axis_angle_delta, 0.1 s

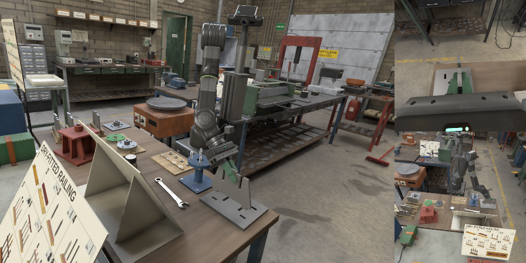R 345 472 138, -6 73 -68, 100 7 0, 8. Base. Camera 911 882 548, -63 -69 -35, -76 65 9

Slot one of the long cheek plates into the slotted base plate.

position: 0.0 -0.1 -0.7; rotation: -0.91 0.29 -0.29 0.3; gripper: 0.0
base: 0.0 0.0 0.0
